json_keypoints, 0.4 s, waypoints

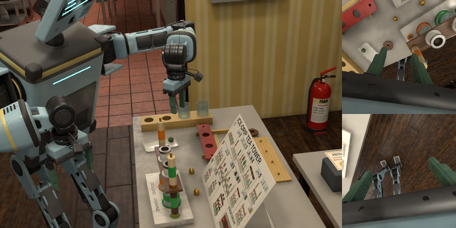R 420 -270 317, 0 0 -100, -10 -100 0, 110. L 417 239 304, -1 0 -100, 4 -100 0, 46. Base. Camera 1286 -881 1055, -55 68 -48, 80 60 -6
{"right": {"points": [419.8, -270.3, 436.5, 426.0, -205.6, 316.5, 413.4, -335.0, 316.5]}, "left": {"points": [417.6, 239.5, 424.3, 418.3, 206.4, 304.4, 415.7, 272.3, 304.3]}, "base": [0.0, 0.0, 0.000]}

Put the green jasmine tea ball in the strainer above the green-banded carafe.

{"right": {"points": [419.3, -270.0, 436.8, 425.5, -205.3, 316.8, 412.9, -334.7, 316.8]}, "left": {"points": [331.7, 319.3, 325.5, 337.8, 286.7, 205.5, 325.0, 351.4, 205.5]}, "base": [0.0, 0.1, 0.000]}
